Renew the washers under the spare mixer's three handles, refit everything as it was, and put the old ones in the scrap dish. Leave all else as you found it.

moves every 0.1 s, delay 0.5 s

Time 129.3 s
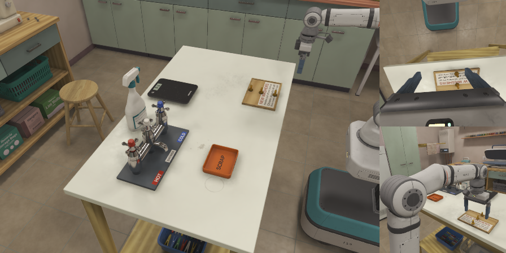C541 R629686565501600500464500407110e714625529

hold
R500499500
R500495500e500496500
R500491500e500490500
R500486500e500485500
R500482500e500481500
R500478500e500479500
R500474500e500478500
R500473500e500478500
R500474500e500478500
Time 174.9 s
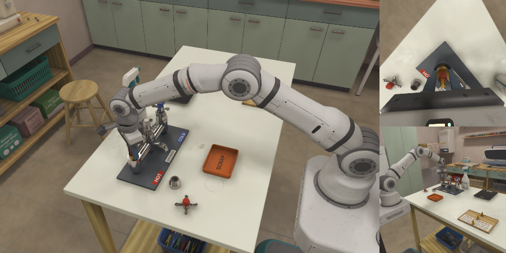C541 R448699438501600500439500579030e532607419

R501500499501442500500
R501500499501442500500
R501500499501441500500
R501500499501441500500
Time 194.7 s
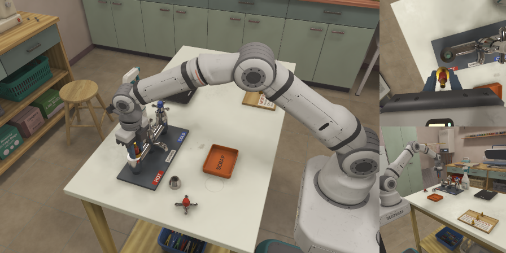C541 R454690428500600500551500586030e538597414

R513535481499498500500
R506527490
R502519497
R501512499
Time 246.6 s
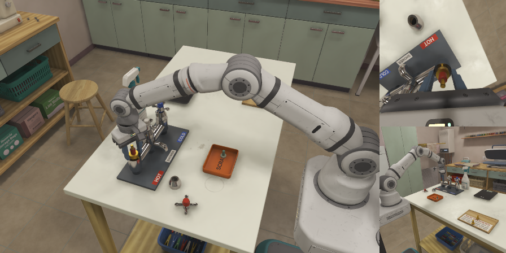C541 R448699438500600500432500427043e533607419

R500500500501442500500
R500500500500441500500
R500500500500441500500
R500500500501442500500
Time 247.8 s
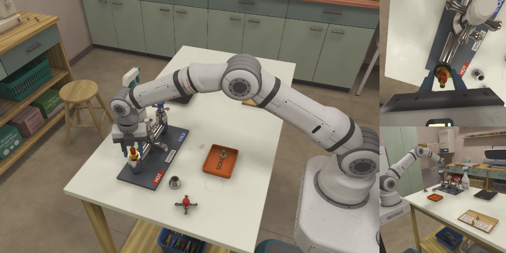C541 R448699438500600500598500518043e533607419

R501500500500498500500
R501499500500500501478
hold
hold
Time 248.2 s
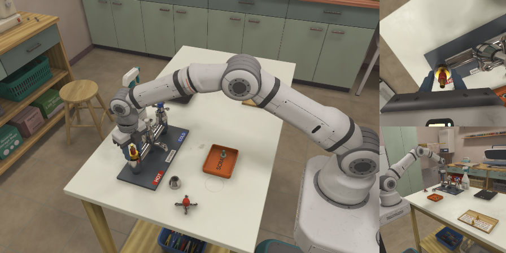C541 R448699438500600500562500579043e532607419

hold
hold
hold
hold
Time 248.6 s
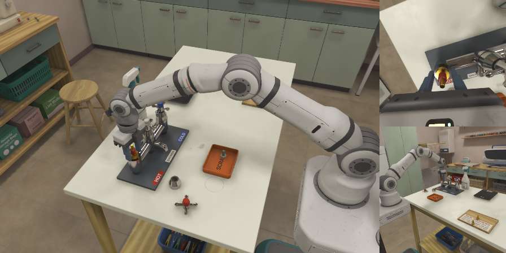C541 R448699438500600500554500584043e533607419

hold
R500500500500513500500
R500500500500527499500
R500500500500533499500
R500500500500533500500
R500500501500533500500
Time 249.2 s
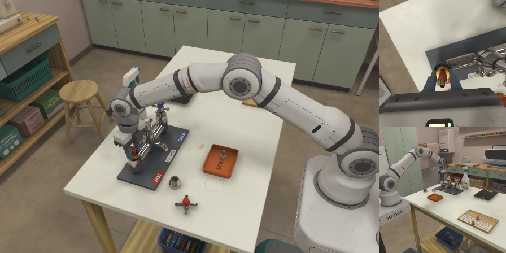C541 R448699438499600499554501584030e533606419

R500500501499534499500
R500500501499534500500
R500500501499533500500
R500500501499533500500
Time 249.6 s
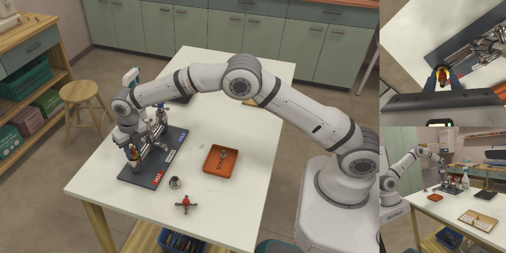C541 R448699438499600500580501560030e533606419

R500500501499533500500
R500500501499534500500
R500500501499534500500
R500500501499533500500
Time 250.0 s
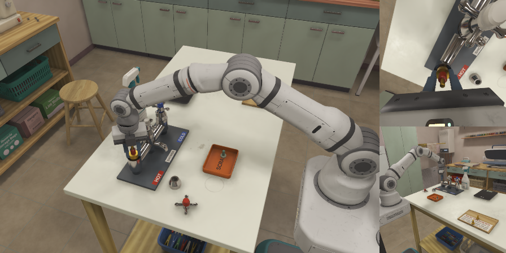C541 R448699438500600500599500516030e533607419

R500500501499533500500
R500500500499533501500
R500500500498533501500
R500500500498533501500
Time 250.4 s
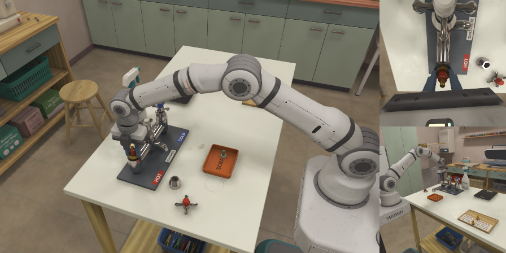C541 R448699438500600501595500468030e533607419

R500500500499534501500
R500500500499534501500
R500500500499533501500
R500500500499533501500
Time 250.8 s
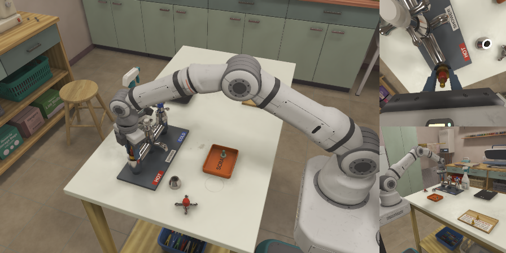C541 R448699438500600501570500429030e532607419

R500500500499533501500
R500500500499533501500
R500500500499533502500
R500500500499533502500
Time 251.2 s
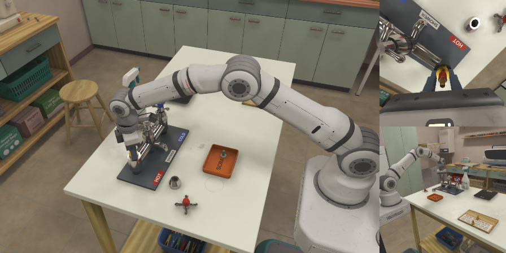C541 R448699438501600501529500404030e532607419

R500500500499533502500
R500500500499534502500
R500500500499534502500
R500500500499533502500
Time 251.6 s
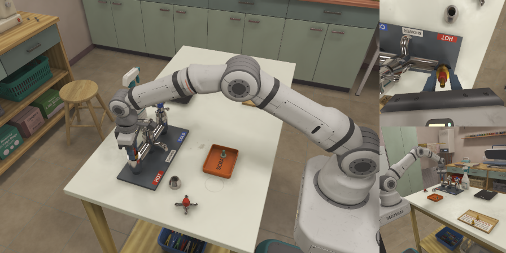C541 R448699438501600500482501402030e532608419

R500500500499533502500
R500500500499533502500
R500500500499533502500
R500500500499533502500
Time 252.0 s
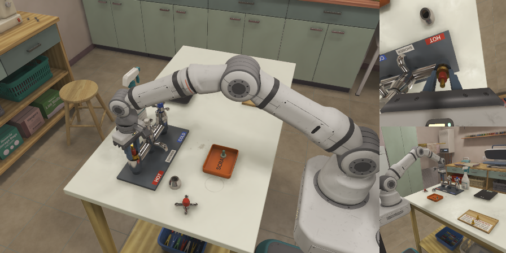C541 R448699438501600500438501421030e532608419

R500500500500534502500
R500500500500534502500
R500500500500533501500
R500500500500533502500
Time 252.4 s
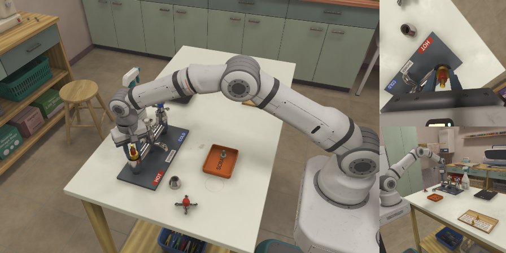C541 R448699438501600500409501458030e532608419

R500500500500532502500
R500500500500488500500
hold
hold
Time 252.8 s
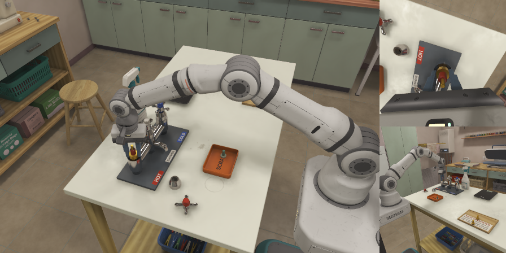C541 R448699438501600500400501505030e532608419

hold
hold
R500500500500505500500
R500500500500511500500
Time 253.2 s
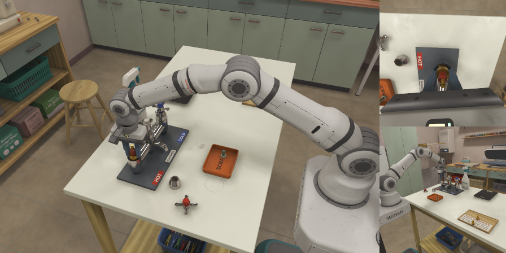C541 R448699438501600500401501515030e532608419

R501500499500514500500
R500500499500515500500
R500500499500515500500
R500500499500513500500
R500500499500508500500
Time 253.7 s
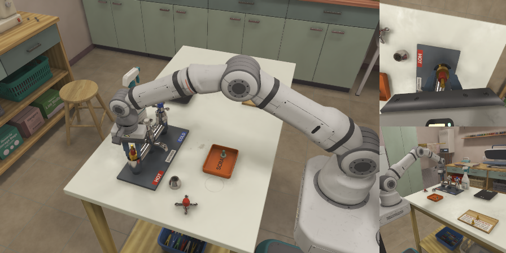C541 R448699438501600500401501514030e532608419

hold
hold
R500500500500505500516
hold
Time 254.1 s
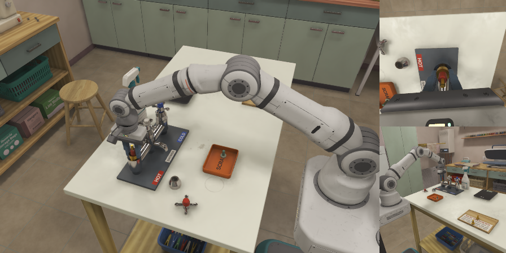C541 R448699438501600500406501533030e532608419

R500500500500504500500
hold
R501498500
R501491500
R501482500500502500515
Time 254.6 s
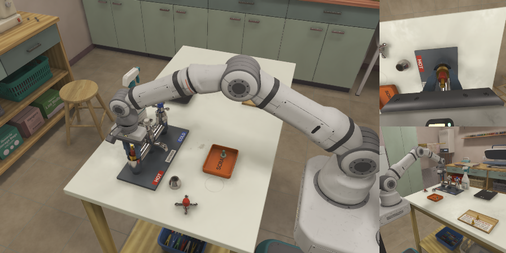C541 R448699438501600500407501537030e532608419

R504474502500506500500
R510472505500509500500
R521481510500511500500
R532495512500511500500
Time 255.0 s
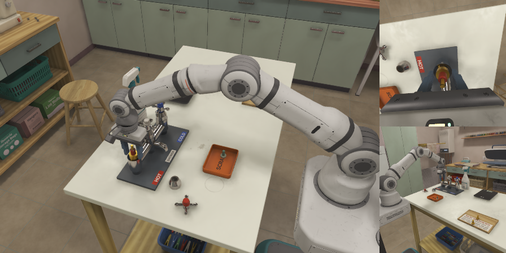C541 R448699438501600500408501540046e532608419

R540508505500511500500
R543515493500512500500
R543518481500513500500
R540519474500514500500
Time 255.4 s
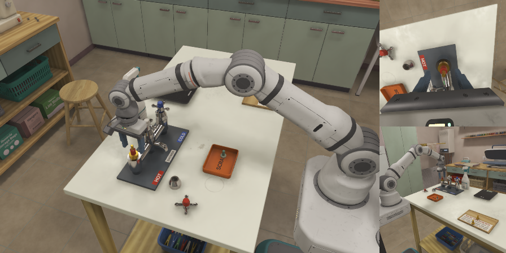C541 R450690439501600500411501546061e535602419

R537521470500514499500
R533523470500513499500
R525527476500511500500
R516530484500510500500
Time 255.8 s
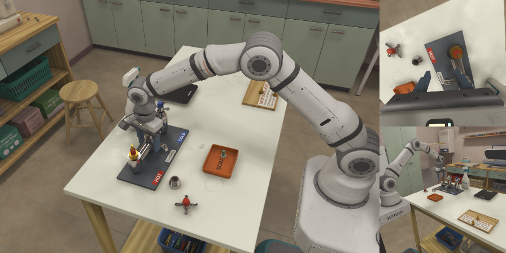C541 R465692440501600500420501560061e544591419

R509526492500508500500
R504518497500505500500
R501508499
hold
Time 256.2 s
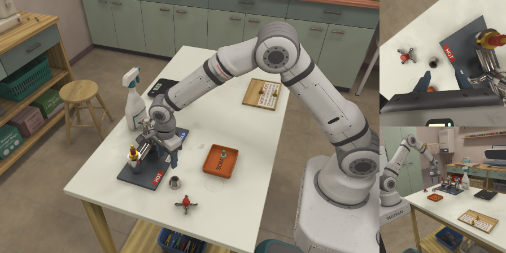C541 R481701429501600500433501575061e550584414

hold
hold
hold
R499508499
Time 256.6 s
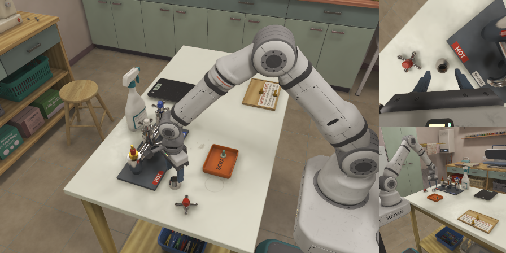C541 R485711424501600500442500582061e548585412

R498516499
R499522499
R499522499
R500518499
R500513500
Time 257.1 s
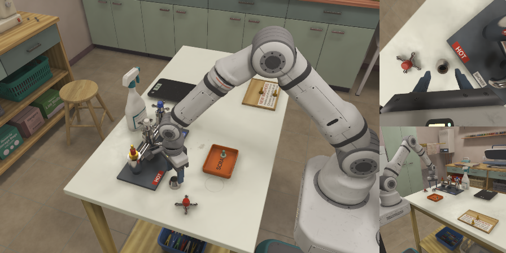C541 R485712424501600500443500582061e548586413

hold
R501502500
hold
R500500500500501500479
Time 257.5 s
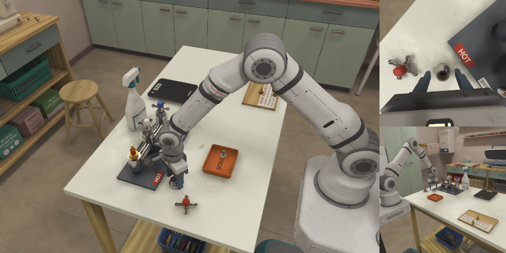C541 R485720424501600500443501582061e543590413

hold
hold
hold
hold
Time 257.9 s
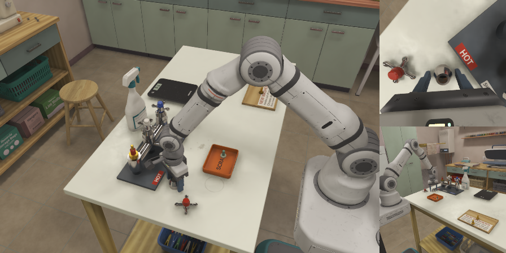C541 R485723424501600500443500582061e542592413

hold
hold
R500500500500500500495
hold
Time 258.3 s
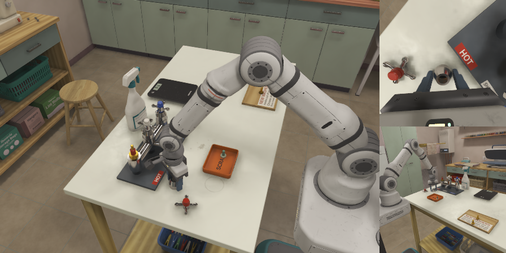C541 R485723424501600500443500582045e542592413

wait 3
R500492500
R499483500
R497472501
R493465503
R485460506500501500500
R478458509
R471459511500501500500
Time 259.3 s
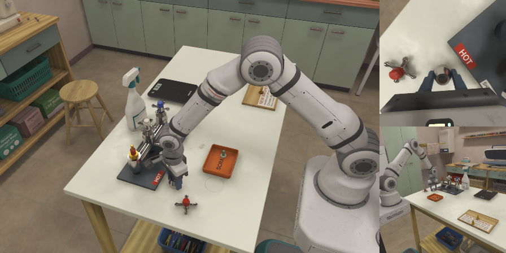C541 R484721424501600500443500582043e542592413

R467462512
R464466514500501500500
R462469515
R462470515500501500500
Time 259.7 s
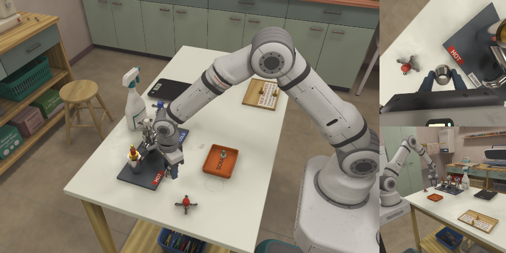C541 R480706426501600500444500583043e547586413

R463472514
R467480512500501500500
R472490510
R482501507500501501500
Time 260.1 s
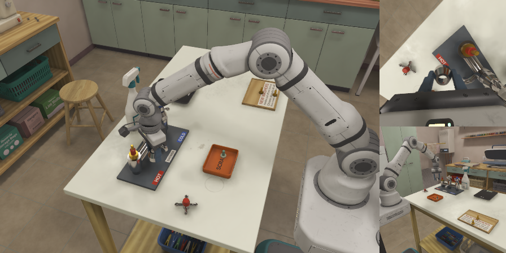C541 R466691431501600500445501583043e546588414

R491507503
R498506501
hold
hold
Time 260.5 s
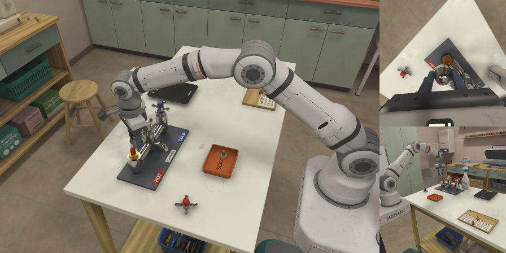C541 R452681437501600500446501584043e539596417

hold
hold
R500507499
R501515499
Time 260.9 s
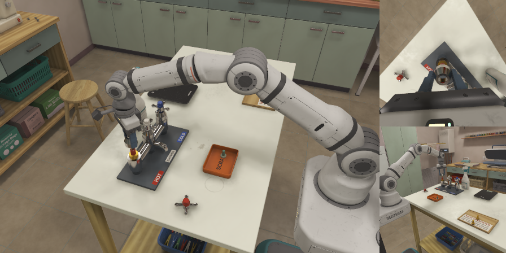C541 R448683438501600500446501584043e535602418

R501521500
R500521500
R500520500
R500518500
R501514500
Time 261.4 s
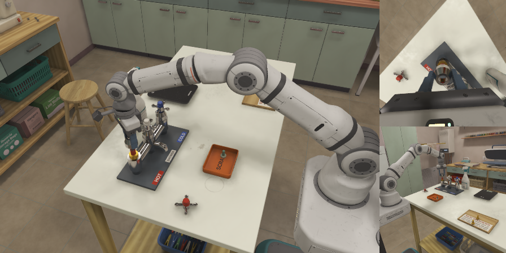C541 R448685438501600500446501584043e535602418

R501510500
R501508500
R500507500
R500504500
